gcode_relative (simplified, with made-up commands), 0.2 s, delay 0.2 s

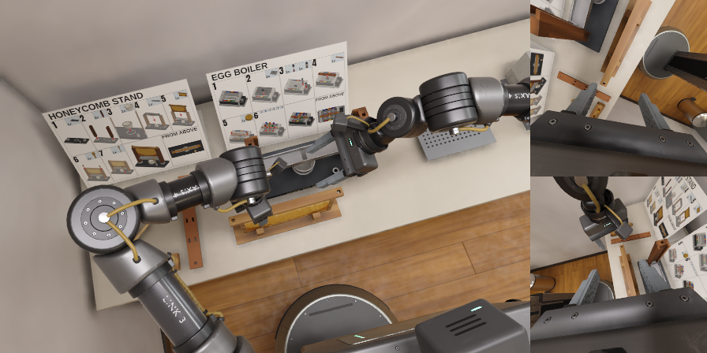R 471 51 467, 0 70 -72, 100 0 0, 70. L 454 202 332, 0 0 -100, -96 -26 0, 74. Base. Camera 196 192 1284, 32 -3 -95, -23 -97 -5

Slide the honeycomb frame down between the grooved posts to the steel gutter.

M100 (base) -0.4 0.0 -4.7
